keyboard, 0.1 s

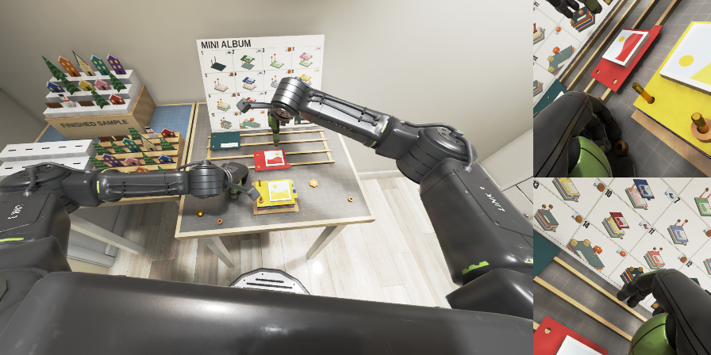R 26 453 474, 1 100 -1, -9 1 100, 75, tips 15 2 124, 24 91 126, 6 92 125, -10 41 66, -21 39 59. L -83 551 319, 0 100 0, -32 0 -95, 13, tips 17 -27 106, 18 -67 108, 6 -44 74, -10 -40 66, -21 -39 59. Base. Head 5 57. Camera 547, 0 84 55, 100 0 0

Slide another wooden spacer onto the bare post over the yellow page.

L> x7
